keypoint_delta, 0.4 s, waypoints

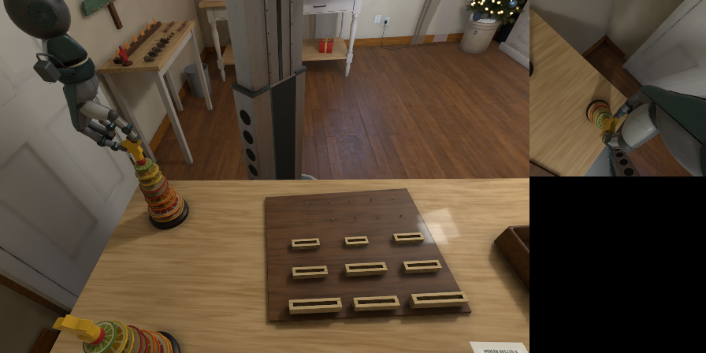R -310 319 434, 60 80 -4, -80 60 5, 19, tips 16 22 124, 15 68 125, 7 45 64. Base. Camera 564, -5 71 70, 100 7 0

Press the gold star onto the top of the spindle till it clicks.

R495492500505498499497504500t500497500i500505500m500499509 B500500500
